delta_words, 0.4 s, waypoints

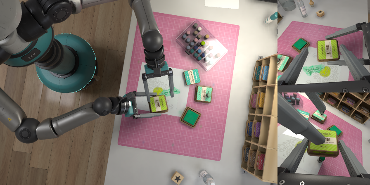R 74 1020 -8, 87 48 3, 18 -27 -95, 74. L 88 971 24, 16 59 -79, -98 1 -20, 80. Camera 1116, 1 100 4, 100 -1 0

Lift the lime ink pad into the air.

R right 0 tipaway 0 close 9 L left 1 down 3 near 4
